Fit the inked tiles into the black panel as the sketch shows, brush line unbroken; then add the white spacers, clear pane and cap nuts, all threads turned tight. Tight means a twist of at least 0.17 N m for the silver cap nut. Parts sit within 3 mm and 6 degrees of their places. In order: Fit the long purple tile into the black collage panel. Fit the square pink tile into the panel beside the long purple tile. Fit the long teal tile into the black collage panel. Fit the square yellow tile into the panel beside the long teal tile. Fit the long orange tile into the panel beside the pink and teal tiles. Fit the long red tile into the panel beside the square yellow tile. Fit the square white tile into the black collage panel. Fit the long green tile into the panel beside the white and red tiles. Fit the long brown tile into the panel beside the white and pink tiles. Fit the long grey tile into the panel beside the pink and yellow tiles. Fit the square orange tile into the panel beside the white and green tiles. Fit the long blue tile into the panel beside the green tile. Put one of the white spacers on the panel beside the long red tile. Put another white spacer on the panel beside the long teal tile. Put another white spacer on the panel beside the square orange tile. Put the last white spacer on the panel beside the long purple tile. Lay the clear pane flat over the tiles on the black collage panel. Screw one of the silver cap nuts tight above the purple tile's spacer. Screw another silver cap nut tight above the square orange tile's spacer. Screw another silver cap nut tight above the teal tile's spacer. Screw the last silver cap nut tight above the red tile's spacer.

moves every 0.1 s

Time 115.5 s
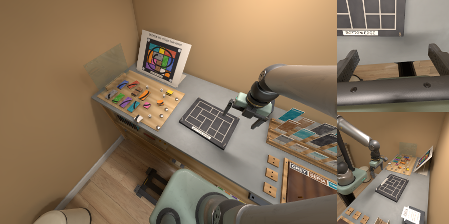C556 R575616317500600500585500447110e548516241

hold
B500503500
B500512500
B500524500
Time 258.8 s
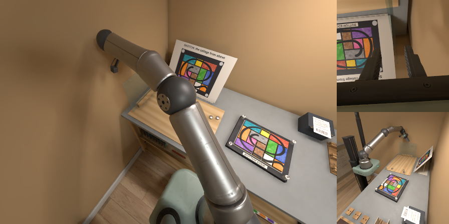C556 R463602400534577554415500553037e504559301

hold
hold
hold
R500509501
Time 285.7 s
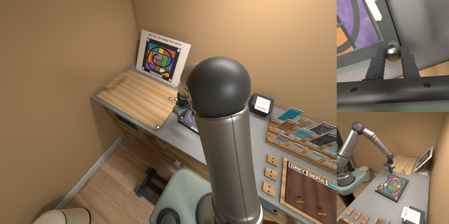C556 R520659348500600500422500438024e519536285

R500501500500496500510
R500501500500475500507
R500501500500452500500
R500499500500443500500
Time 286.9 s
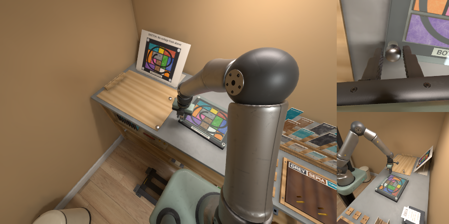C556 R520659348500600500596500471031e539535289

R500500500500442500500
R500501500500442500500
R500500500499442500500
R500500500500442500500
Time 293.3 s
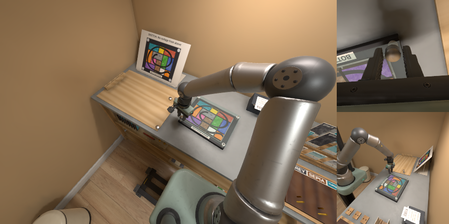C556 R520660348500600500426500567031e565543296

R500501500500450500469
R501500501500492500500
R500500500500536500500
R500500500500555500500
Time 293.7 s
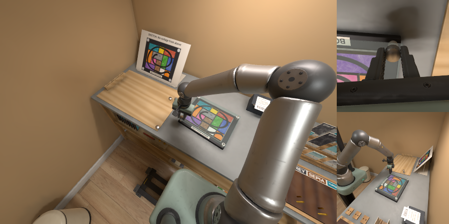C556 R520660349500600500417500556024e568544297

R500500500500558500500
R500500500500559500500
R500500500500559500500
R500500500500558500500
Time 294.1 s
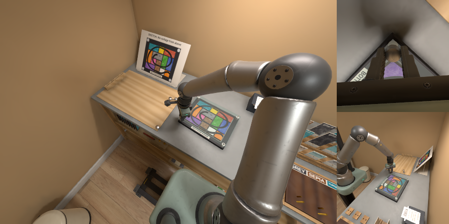C556 R520660348500600500492500600024e558539294

R500500500500558500500
R500500500500558499500
R500500500500558499500
R500500500500558500500
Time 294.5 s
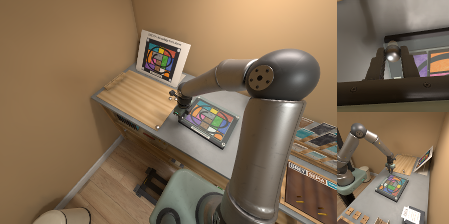C556 R520660348500600500573500568024e549537292

R500500500500558500500
R500500500500559500500
R500500500500559500500
R500500500500558500500
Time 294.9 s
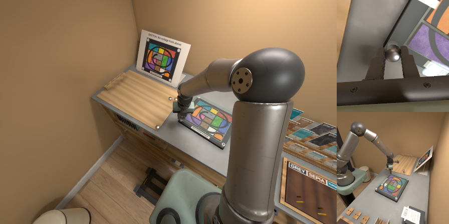C556 R520660348500600500599500485024e540535290

R500500500500558500500
R500500500500558500500
R500500500500558500500
R500500500500558500500
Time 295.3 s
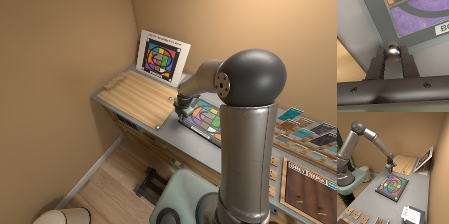C556 R520660348500600500550500414024e532535288

R500500500500558500500
R500500500500558500500
R500500500499559500500
R500500500499559500500
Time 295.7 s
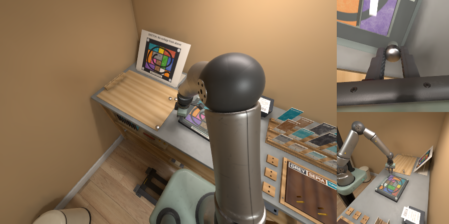C556 R520660348500600500463500407024e524535287

R500500500500554500500
R500500500500533500500
R500500500500511500500
hold
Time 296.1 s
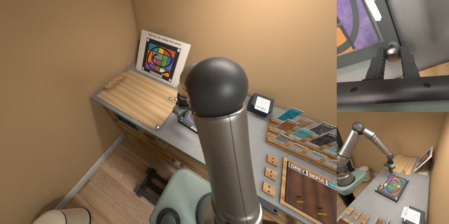C556 R520660348500600500422500438024e519536285

hold
R500500500500475500510
R500500500500450500508
R500500500500442500500
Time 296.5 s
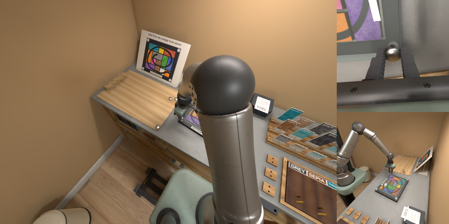C556 R520660348500600500450500413024e522536286

R500500500500441500500
R500500500500441500500
R500500500500442500500
R500500500500442500500
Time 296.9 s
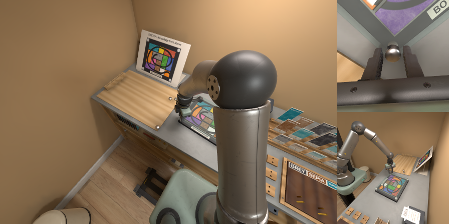C556 R520660348500600500537500407032e530535288

R500500500500442500500
R500500500500442500500e522501505
R500500500500442500500
R501500500500442500500
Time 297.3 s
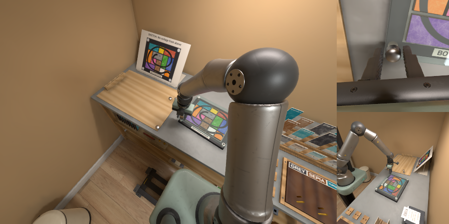C556 R520660348500600500596500471032e539535290

R500500500500442500500
R500500500500441500500
R500500500500442500500
R500500500500442500500
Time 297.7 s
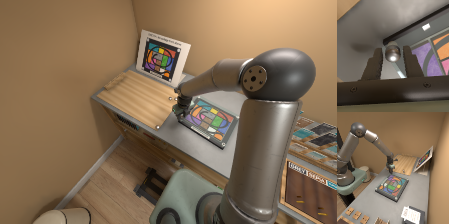C556 R520660348500600500582500557032e548536292

R500500500500442500500
R500500500500442500500
R500500500500442500500
R500500500500442500500
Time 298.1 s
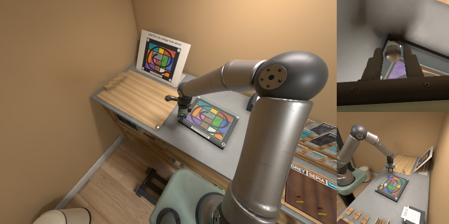C556 R520660349500600500506500600032e557539294

R500500500500442500500
R500500500500442500500
R500500500500442500500
R500500500500442500500
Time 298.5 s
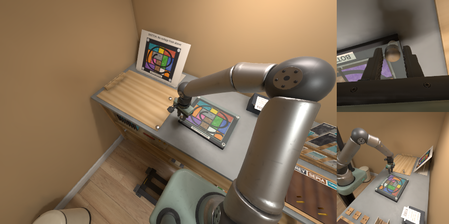C556 R520660348500600500426500567032e566543296

R500500500500450500469
R500500500500491500500
R500500500500536500500
R500500500500555500500
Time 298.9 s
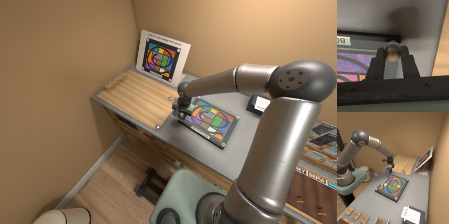C556 R520660349500600500417500555024e567544297

R500500500500559500500
R500500500500559500500
R500500500500558500500
R499500500500558499500
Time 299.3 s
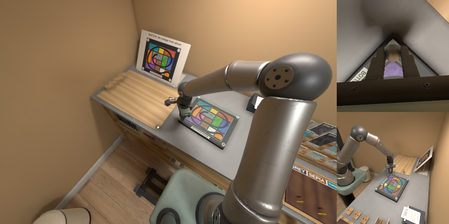C556 R520660348500600500492500600024e558539294

R499500500500558499500
R500500500500558500500
R500500500500559500500
R500500500500559500500
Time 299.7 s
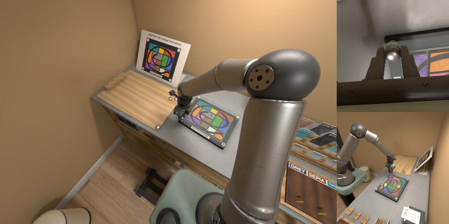C556 R520660348500600500573500568024e548536292

R500500500500558500500
R500500500500558500500
R500500500500558500500
R500500500500558500500
